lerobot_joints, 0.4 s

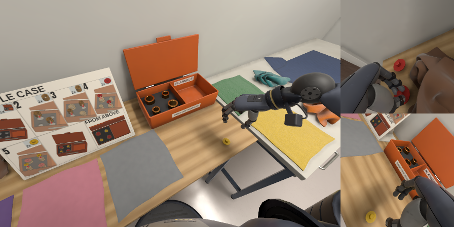R joints 77 93 -78 131 99 -53 -15, 383 -289 984, 0 0 -100, 64 77 0, 47, tips 15 16 125, 24 78 126, 6 78 126, -10 40 66, -21 39 60. L joints 131 120 -126 88 60 -55 19, 328 725 874, 0 0 -100, -76 -65 0, 5, tips 16 -35 124, 24 -54 125, 6 -56 125, -10 -40 60, -21 -40 55. Torso joints 677. Base. Head -8 50. Camera 126 -11 1384, 64 -9 -77, -14 -99 0
{"right_j1.pos": 77.5, "right_j2.pos": 93.2, "right_j3.pos": -77.5, "right_j4.pos": 131.4, "right_j5.pos": 99.4, "right_j6.pos": -53.3, "right_j7.pos": -15.4, "right_grip.pos": 49, "right_thumb_x.pos": 15.3, "right_thumb_y.pos": 15.9, "right_thumb_z.pos": 124.7, "right_index_x.pos": 24.0, "right_index_y.pos": 77.6, "right_index_z.pos": 125.8, "right_middle_x.pos": 6.2, "right_middle_y.pos": 77.9, "right_middle_z.pos": 126.0, "right_ring_x.pos": -9.7, "right_ring_y.pos": 40.2, "right_ring_z.pos": 65.7, "right_little_x.pos": -20.9, "right_little_y.pos": 39.5, "right_little_z.pos": 59.7, "left_j1.pos": 131.4, "left_j2.pos": 119.7, "left_j3.pos": -125.9, "left_j4.pos": 88.3, "left_j5.pos": 60.0, "left_j6.pos": -55.4, "left_j7.pos": 18.5, "left_grip.pos": 5, "left_thumb_x.pos": 16.0, "left_thumb_y.pos": -35.3, "left_thumb_z.pos": 123.9, "left_index_x.pos": 23.8, "left_index_y.pos": -54.3, "left_index_z.pos": 125.3, "left_middle_x.pos": 6.2, "left_middle_y.pos": -56.0, "left_middle_z.pos": 125.0, "left_ring_x.pos": -9.7, "left_ring_y.pos": -40.0, "left_ring_z.pos": 60.3, "left_little_x.pos": -20.7, "left_little_y.pos": -40.2, "left_little_z.pos": 54.6, "t1.pos": 677.3, "forward.pos": 0.0, "left.pos": 0.0, "turn_left.pos": 0.0, "pan.pos": -7.9, "tilt.pos": 50.1}

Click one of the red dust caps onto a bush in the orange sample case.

{"right_j1.pos": 77.4, "right_j2.pos": 93.3, "right_j3.pos": -77.5, "right_j4.pos": 131.4, "right_j5.pos": 99.4, "right_j6.pos": -53.3, "right_j7.pos": -15.4, "right_grip.pos": 49, "right_thumb_x.pos": 15.2, "right_thumb_y.pos": 16.0, "right_thumb_z.pos": 124.7, "right_index_x.pos": 23.9, "right_index_y.pos": 78.0, "right_index_z.pos": 125.8, "right_middle_x.pos": 6.3, "right_middle_y.pos": 78.2, "right_middle_z.pos": 126.0, "right_ring_x.pos": -9.8, "right_ring_y.pos": 40.2, "right_ring_z.pos": 65.5, "right_little_x.pos": -21.0, "right_little_y.pos": 39.5, "right_little_z.pos": 59.4, "left_j1.pos": 131.5, "left_j2.pos": 119.6, "left_j3.pos": -122.3, "left_j4.pos": 89.6, "left_j5.pos": 60.3, "left_j6.pos": -59.2, "left_j7.pos": 17.8, "left_grip.pos": 0, "left_thumb_x.pos": 16.5, "left_thumb_y.pos": -47.3, "left_thumb_z.pos": 120.0, "left_index_x.pos": 22.0, "left_index_y.pos": -48.6, "left_index_z.pos": 123.2, "left_middle_x.pos": 5.9, "left_middle_y.pos": -49.7, "left_middle_z.pos": 122.2, "left_ring_x.pos": -9.7, "left_ring_y.pos": -40.4, "left_ring_z.pos": 57.6, "left_little_x.pos": -20.7, "left_little_y.pos": -40.1, "left_little_z.pos": 52.3, "t1.pos": 677.5, "forward.pos": 0.0, "left.pos": 0.0, "turn_left.pos": 0.0, "pan.pos": -7.9, "tilt.pos": 50.0}
